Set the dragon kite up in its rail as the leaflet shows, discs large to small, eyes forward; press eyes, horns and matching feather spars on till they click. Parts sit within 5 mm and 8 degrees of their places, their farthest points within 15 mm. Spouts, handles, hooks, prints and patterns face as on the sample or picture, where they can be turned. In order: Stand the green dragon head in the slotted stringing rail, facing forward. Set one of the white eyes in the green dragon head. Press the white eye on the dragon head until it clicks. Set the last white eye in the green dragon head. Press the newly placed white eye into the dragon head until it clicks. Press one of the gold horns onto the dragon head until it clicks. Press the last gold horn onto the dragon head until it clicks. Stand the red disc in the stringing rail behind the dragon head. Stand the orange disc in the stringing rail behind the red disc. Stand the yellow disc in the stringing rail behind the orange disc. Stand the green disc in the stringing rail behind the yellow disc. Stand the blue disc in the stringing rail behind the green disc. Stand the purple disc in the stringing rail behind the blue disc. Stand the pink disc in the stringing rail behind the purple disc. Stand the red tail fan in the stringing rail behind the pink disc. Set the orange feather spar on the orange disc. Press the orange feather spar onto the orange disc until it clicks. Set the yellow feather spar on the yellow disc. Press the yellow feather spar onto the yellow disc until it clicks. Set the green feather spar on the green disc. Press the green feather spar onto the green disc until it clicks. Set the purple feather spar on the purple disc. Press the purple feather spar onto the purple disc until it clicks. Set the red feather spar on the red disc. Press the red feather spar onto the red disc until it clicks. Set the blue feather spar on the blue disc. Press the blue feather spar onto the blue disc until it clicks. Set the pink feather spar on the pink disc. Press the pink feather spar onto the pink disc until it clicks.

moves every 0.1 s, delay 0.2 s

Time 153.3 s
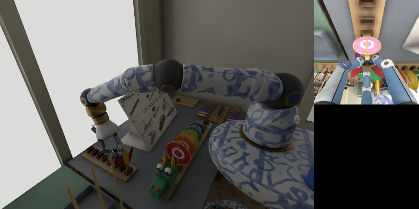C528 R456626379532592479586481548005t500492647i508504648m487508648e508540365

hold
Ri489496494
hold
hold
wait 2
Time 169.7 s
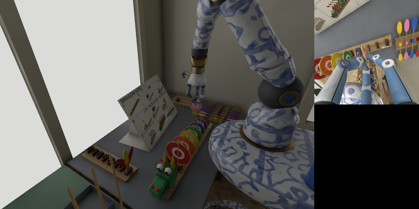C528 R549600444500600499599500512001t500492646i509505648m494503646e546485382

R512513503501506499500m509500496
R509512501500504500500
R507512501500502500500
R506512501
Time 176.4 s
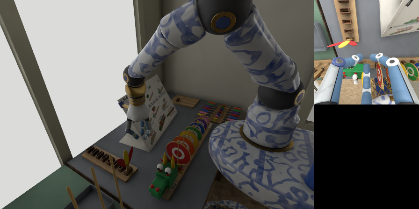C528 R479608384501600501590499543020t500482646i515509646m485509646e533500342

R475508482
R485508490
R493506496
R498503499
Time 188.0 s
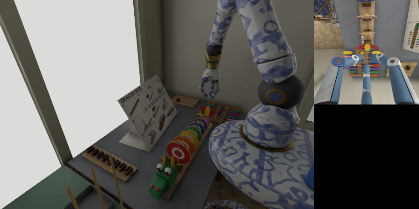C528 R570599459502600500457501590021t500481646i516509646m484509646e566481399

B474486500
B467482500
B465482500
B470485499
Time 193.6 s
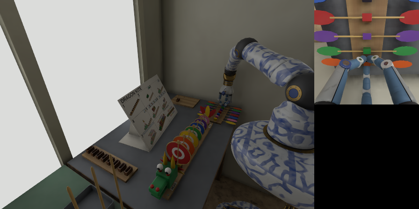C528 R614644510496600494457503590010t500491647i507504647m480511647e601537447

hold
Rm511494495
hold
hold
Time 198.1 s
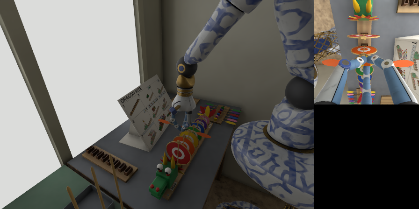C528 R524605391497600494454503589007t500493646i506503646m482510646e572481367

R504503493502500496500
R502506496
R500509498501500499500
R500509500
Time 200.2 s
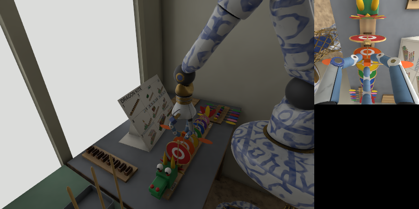C528 R525610388503600499454502589033t500478646i518510646m474515647e567483364

R501487503500500501500t500504501i497498501m505498500
R503487507501500502500t500504500m505497500
R504491507501500502500t500505500i495497500m505497500
R502495503501500501500t500505500i495497500m504497500
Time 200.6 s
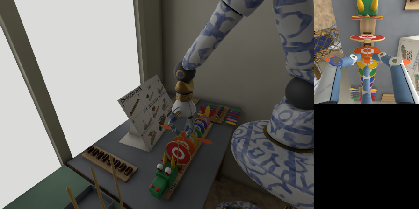C528 R525607389502600499454502589032t500477646i520511647m477513647e570482364

Rt500505500i495497500m505497500
Rt500505500i495497500m505497500
Rt500505500i494497500m505497500
Rt500505500i494497500m505497500
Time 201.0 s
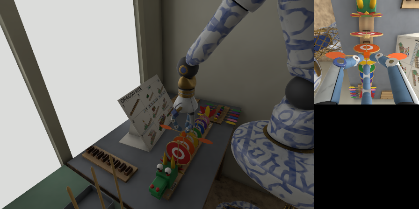C528 R526604390500600500454500589020t500484647i514508647m482510647e573480364

Rt500505500i494497499m505497500
R500504500t500505500i494497499m505497500
R500509500t500505500m505497500
R500512500t500505500i497498500m505497500
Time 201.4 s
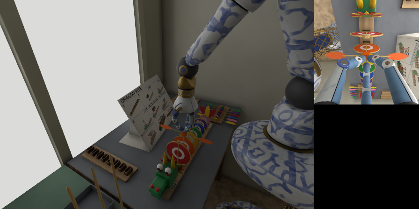C528 R526604390500600500454500589006t500490647i508505647m488507647e573480364

R500513500m505497499
R501514500t500507496i491494494m509495494
R500518500t500525482i470481473m531482473
R500519500t500537467i458473447m543475448
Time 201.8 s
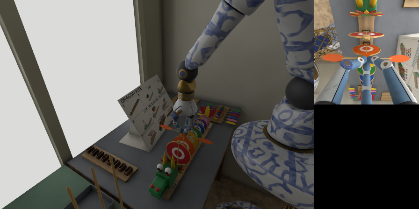C528 R526607390500600500454500589000t500494647i505505647m491505648e570481364

Rt500540461i456472437m545474436
Rm545474437
R500516500t500538463i459470440m545475438
R500515500t500537464m545476439
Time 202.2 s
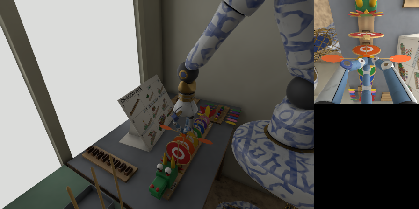C528 R526608390500600500455500589000t500498644i501507644m492503646e569482365

R500512500
R500508500
R500504501
R501500501i459471441
R501497501t500528476i467474459m539480457
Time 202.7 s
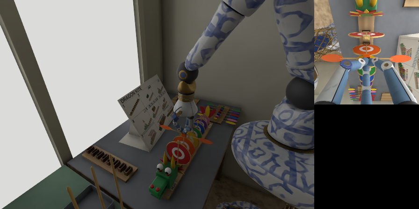C528 R526608390500600500454500589000t500498643i500507644m492503645e570482364

R500494500t500497498i500487493m515500489
R500490500t500468513i541505519m477523515
R501487501t500462515i548509521m472528516
R506487504500499500500
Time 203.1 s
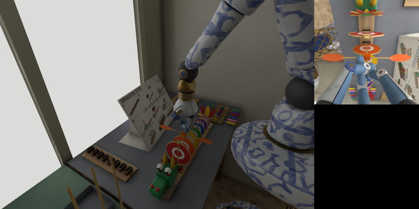C528 R526607391500600500454500589026t500515632i472505626m505481631e571481364

R512490509500497500500t500482505m490516504
R521491520500494500500i511502502m497509501
R529492530501491500500
R534494536501489499500t500498499m501504500
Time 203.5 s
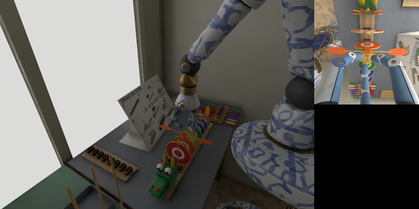C528 R529602393500600500453500588028t500478647i517513646m478507646e576479365

R534496539501488498500t500499500
R533499541501487498500
R533500542501487499500
R533501543501488499500
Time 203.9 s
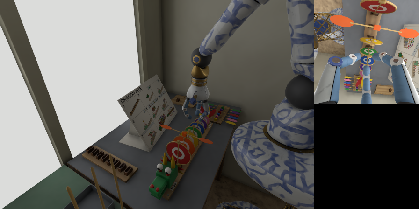C528 R542599407500600501440499580034t500475646i522513646m478512647e583476371

R532501544501488499500
R531503544501488499500
R530504544501487498500
R530504545502487498500e494508523
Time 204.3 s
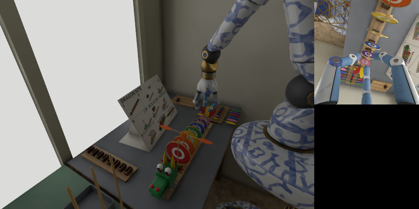C528 R556599426501600501426500567034t500475647i522513646m478513647e586476379

R530505545501487499500e495509525
R530507545501488499500
R529508544501488498500
R527511543502488498500
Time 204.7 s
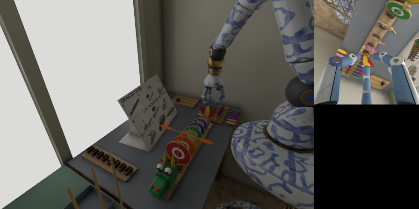C528 R569601445502600502414500552034t500475647i522513646m478513647e584479389

R525514540502488499500
R521515532501490499500
R515515522501493499500
R509514513501495500500
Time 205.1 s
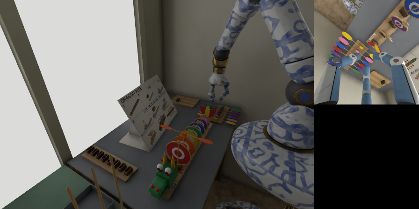C528 R581606463503600504407501536034t500475647i522513646m478513647e585485403

R506512508501496500500
R504513506501496500500
R504516505500496499500
R504522504500495499500
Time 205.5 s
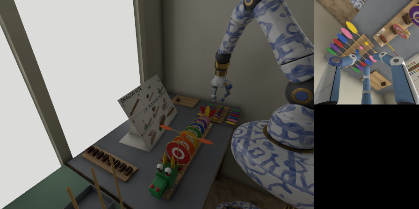C528 R586612470503600504404501528034t500475647i522513646m478513647e586490411

R503530503501493499500
R502538502501491500500
R501543501500490500500
R501537500500492499500
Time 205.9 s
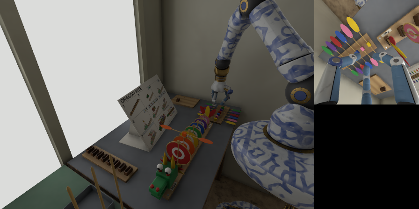C528 R587622472504600505402503520034t500475647i522513646m478513647e585495418

R500526499501494499500
R500513499
hold
hold
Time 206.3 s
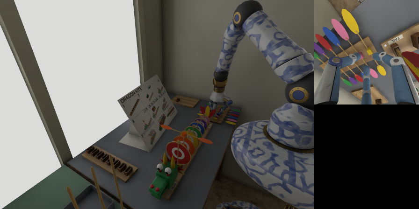C528 R587637472504600506400504508034t500475647i522513646m478513647e585504427

hold
R501506499
R502512499500500501500
R501514499
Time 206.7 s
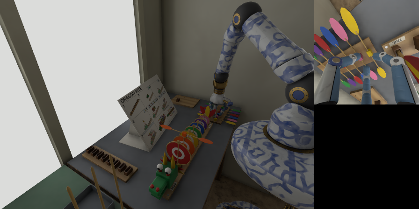C528 R588638472504600506400504507034t500475647i522513646m478513647e585505427

R500511500
R500507500
hold
hold
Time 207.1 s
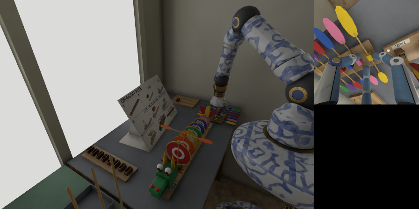C528 R588643472503600506400503507034t500475647i522513646m478513647e586508430

Rt500503500i498499500m502499500
Rt500506500i496498500m504498500
hold
Rt500506500i496498500m504497500
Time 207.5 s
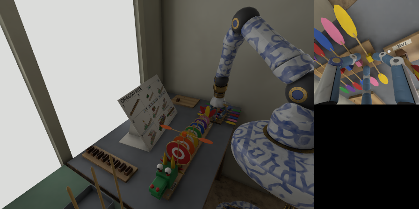C528 R588644471503600506400503507032t500476647i521512646m479512647e586508430

Rt500506500i496498500m504497500
Rt500505500i501500500m504497500
Rt500506500m504498500
Rt500506500m505498500
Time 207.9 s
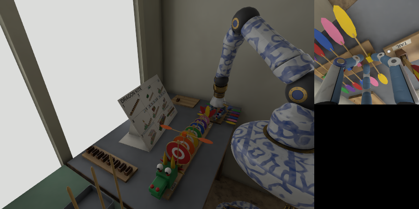C528 R588644471503600506400503507021t500484647i518511647m484509647e586508430

Rt500506500m505498500
Rt500506500m505497500
Rt500506500m505497500
Rm505497500
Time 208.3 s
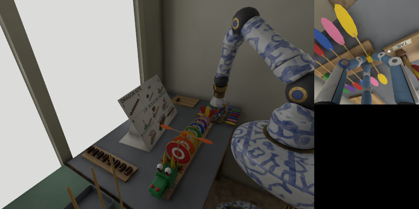C528 R588644471503600506400503507014t500491647i520511647m489507647e586508430

Rt500501499m505497500
Rt500503498i498499499m503498498
Rt500507496i493496497m506496495
Rt500510495i489494495m510494493
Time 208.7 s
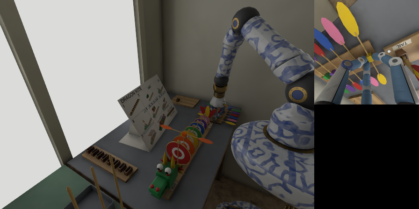C528 R588644471503600506400503507010t500494647i520512647m493505648e586508430

hold
hold
R500492500t500509496m510493494
R500482500i490494496
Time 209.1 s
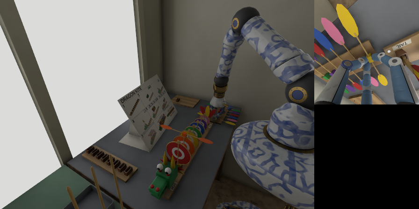C528 R588644471503600506400503507007t500495646i519511646m493505646e586508430

R499470499t500509495
R498462499i490493496m510493493e496475477
R494453496e495471470
R490449493499499499500i490493495
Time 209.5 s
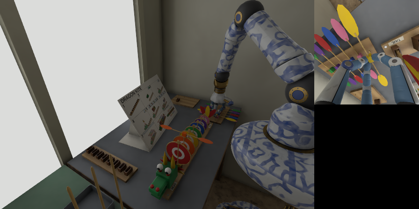C528 R588635471503600506400503507007t500496647i519512646m493505647e587503427

R486452489
R482458484
R477466477500500500500
R473472470
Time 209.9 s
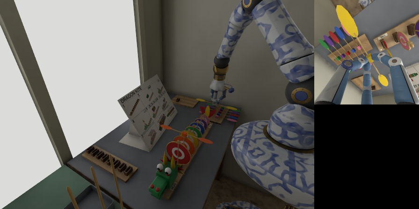C528 R583614468503600506400503506007t500496646i519511646m494505646e585491413

R469479463
R468487458499499500500
R468493456
R468497454
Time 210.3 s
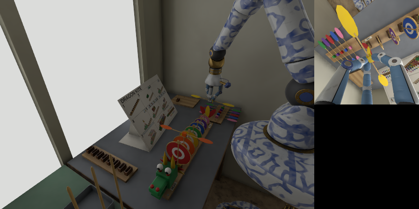C528 R571603454503600507400503506007t500496646i519511646m494505646e585482398

R468499453
R469501454
R469503454
R469503454
